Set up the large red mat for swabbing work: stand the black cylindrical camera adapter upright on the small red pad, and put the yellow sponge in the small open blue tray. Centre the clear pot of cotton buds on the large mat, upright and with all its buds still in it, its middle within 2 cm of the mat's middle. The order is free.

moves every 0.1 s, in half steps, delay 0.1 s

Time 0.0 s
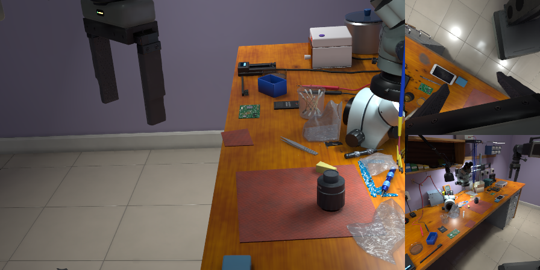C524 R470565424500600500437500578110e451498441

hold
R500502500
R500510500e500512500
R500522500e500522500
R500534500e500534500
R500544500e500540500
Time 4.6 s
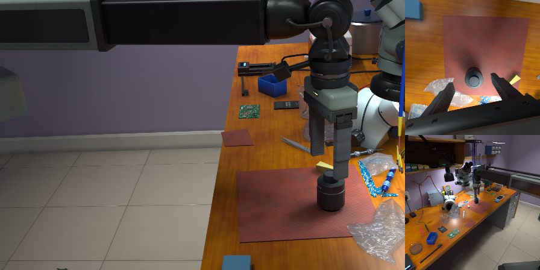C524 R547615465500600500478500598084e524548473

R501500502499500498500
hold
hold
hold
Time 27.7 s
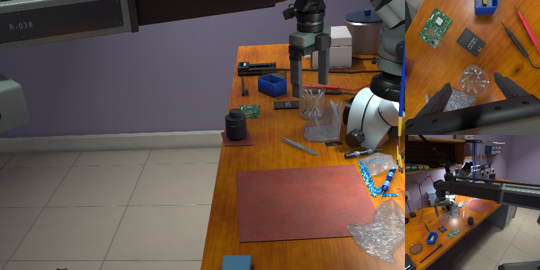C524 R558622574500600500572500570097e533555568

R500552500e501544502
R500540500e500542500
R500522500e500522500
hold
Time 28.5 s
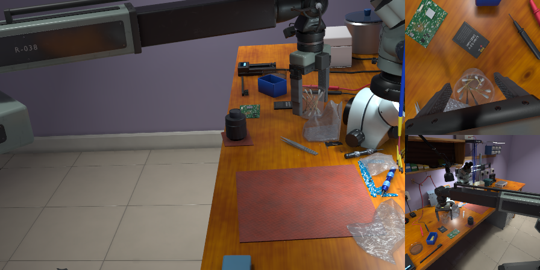C524 R558632574500600500572500570097e533565568

hold
hold
hold
hold
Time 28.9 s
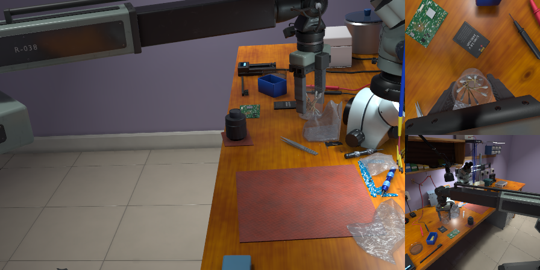C524 R558632573500600501572500570066e533565567

hold
R501494502
R501482502e501482504
R500466500e501466502
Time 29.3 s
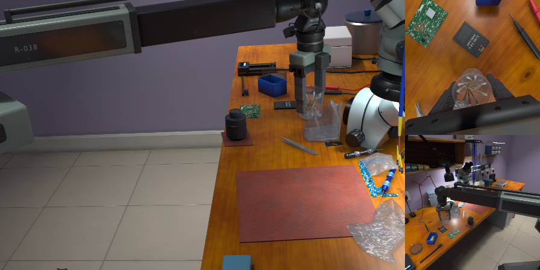C524 R558632574500600501572500570066e533565568

R499458498e501458502
R500462500e501462502
R500476500e501478502
R500492500
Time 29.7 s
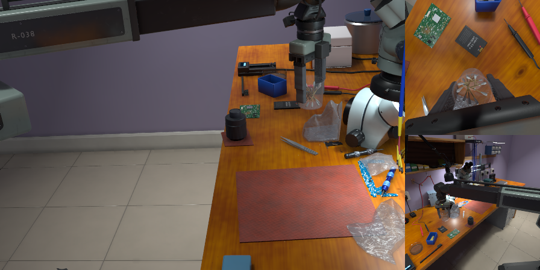C524 R558623574500600500572500570066e533556568

hold
hold
hold
R477500496
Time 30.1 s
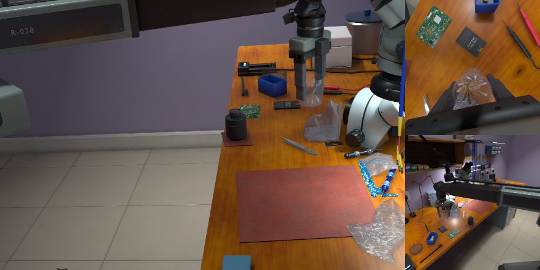C524 R558623574500600500572500570066e533556568

R452500490
R424500473
R412500454
R416500431
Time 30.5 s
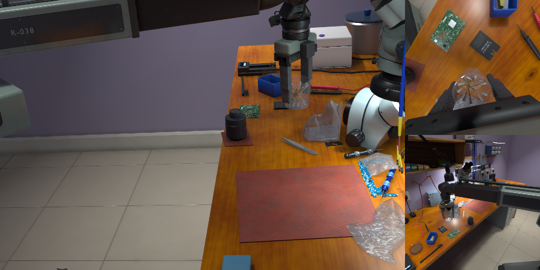C524 R546623570500600500572499570066e524556565

R432498415
R450500401
R465500396
R476500391
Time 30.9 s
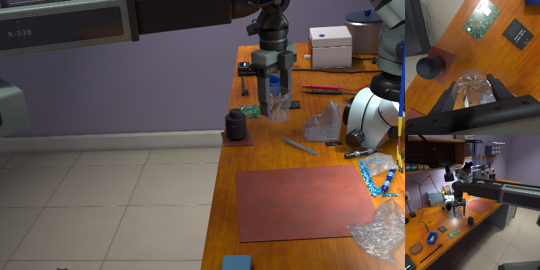C524 R533623551500600501572499570066e508556549

R485498390
R492498388
R498500387
R503500388
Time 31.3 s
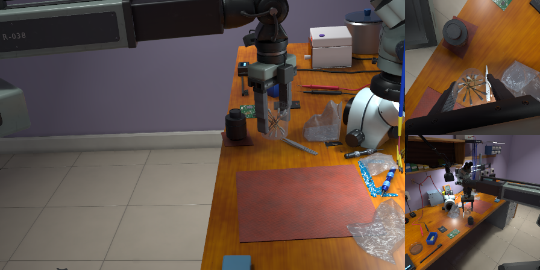C524 R530623527500600501572499570066e504556529

R507500388
R509500388
R511500387
R514500388
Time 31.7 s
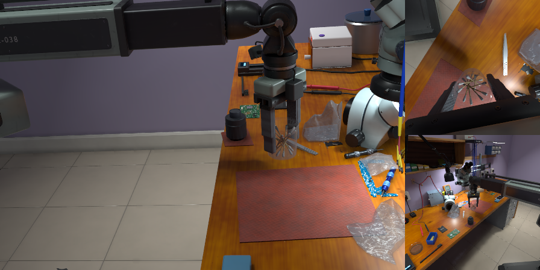C524 R531623503500600501572499570066e506556508

R517500391
R517500402
R514500418
R511500438
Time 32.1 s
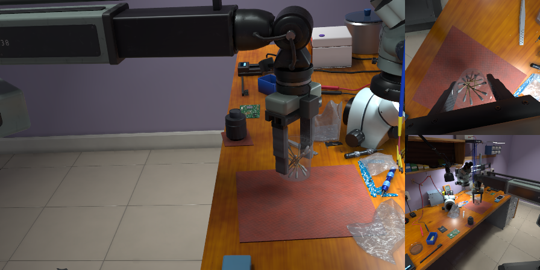C524 R534623481500600501572499570066e510556489

R507500457
R504500477
R502500493497500499500
hold
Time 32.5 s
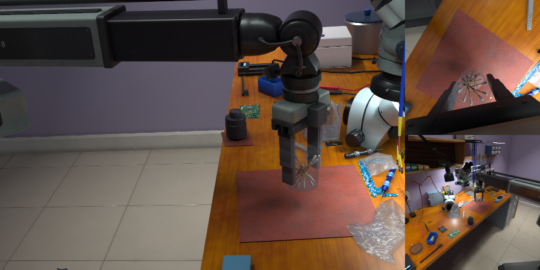C524 R536623473500600501572500570066e512556480

hold
hold
R500510500e502510499
R500526500e502526499
R500538500e502538499
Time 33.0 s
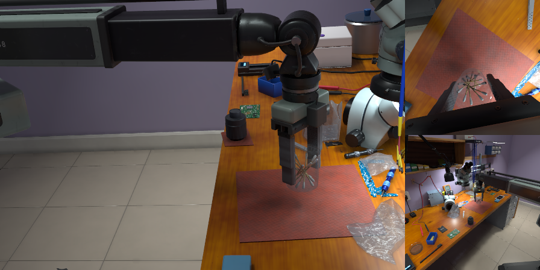C524 R536624473500600500572500570066e511557481

R500538500e502538499
R500528500e502528499
hold
hold
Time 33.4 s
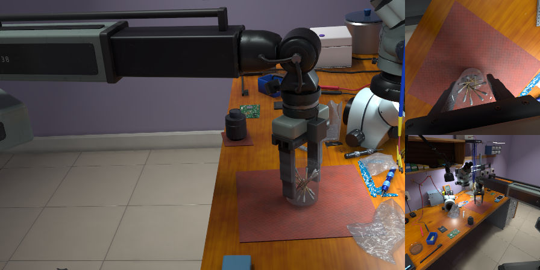C524 R536631473500600500572500570066e511564481

hold
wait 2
R500500500500500500540
R500498500500500500540
R500498500500500500540
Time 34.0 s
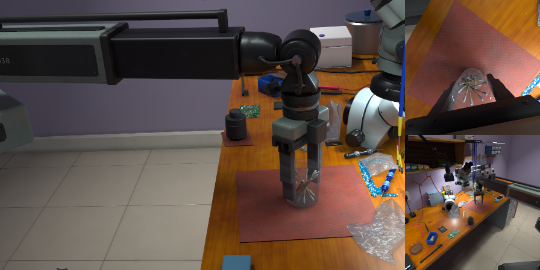C524 R536631473500600500572500570066e511564481

R500500500500500500540
R500500500500500500514
R500500500
hold
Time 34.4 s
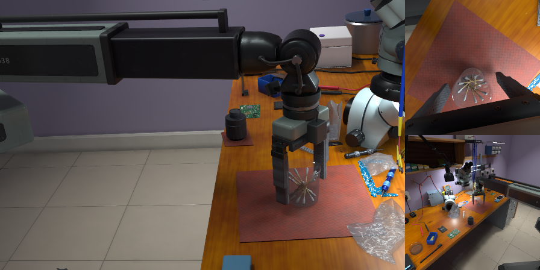C524 R536631473500600500572500570106e511564481

hold
hold
hold
hold
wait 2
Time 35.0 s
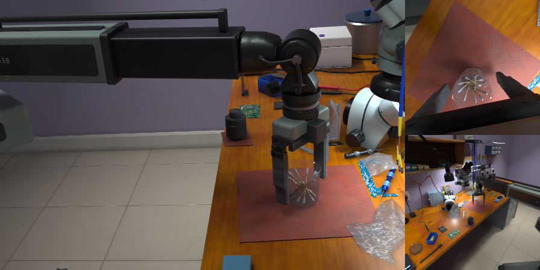C524 R536631473500600500572500570110e511564481

hold
R500498500
R500490500e502490499
R500476500e502476499
R500460500e502464499
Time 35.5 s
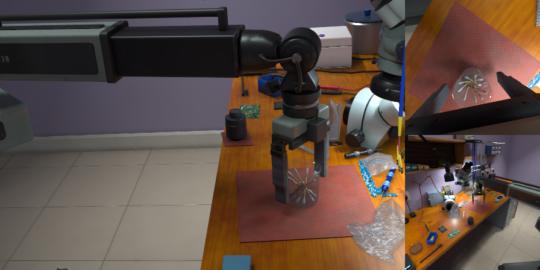C524 R536630473500600500572500570110e511564481

R500448500e502456499
R500440500e502454499
R500442500e502454499
R500442500e502456499
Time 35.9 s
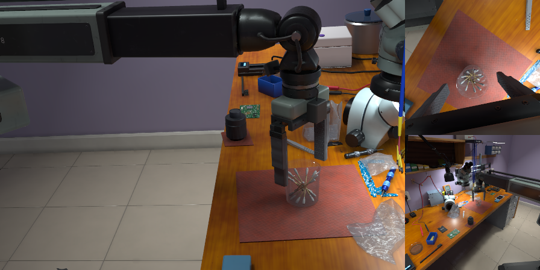C524 R536620473500600500572500570110e511554481

R500442500e502456499
R500440500e502456499
R500440500e502456499
R500442500e502456499
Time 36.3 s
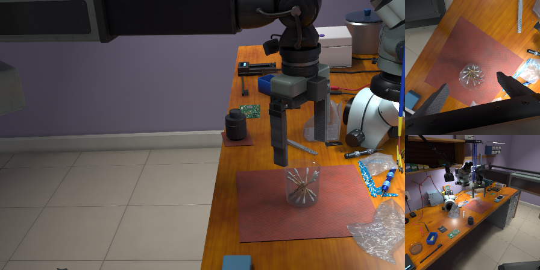C524 R536610473500600500572500570110e511545481

R500446500e502456499
R500456500e502456499
R500472500e502472499
hold
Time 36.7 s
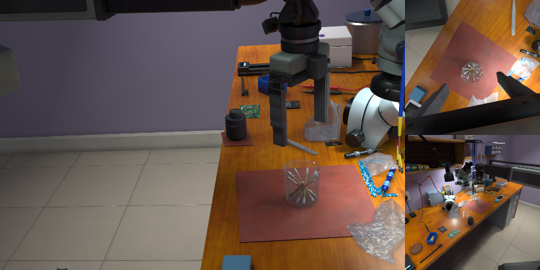C524 R536601473500600500572500570110e511535481

hold
hold
hold
hold
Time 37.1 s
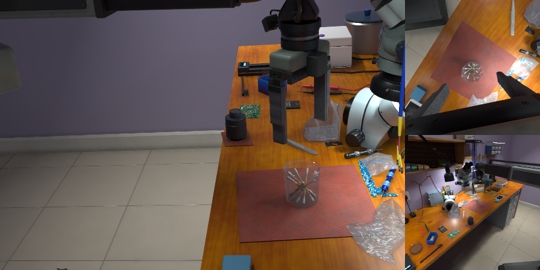C524 R536601473500600500572500570110e511534481

hold
hold
hold
hold
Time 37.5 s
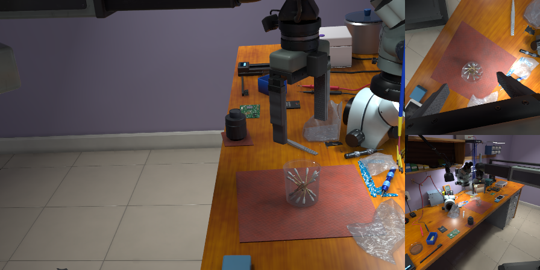C524 R536601473500600500572500570110e511534481

hold
hold
hold
hold
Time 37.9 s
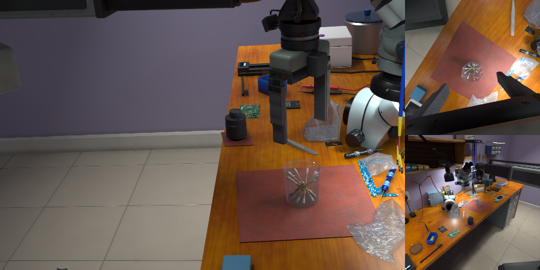C524 R536601473500600500572500570110e511534481

done
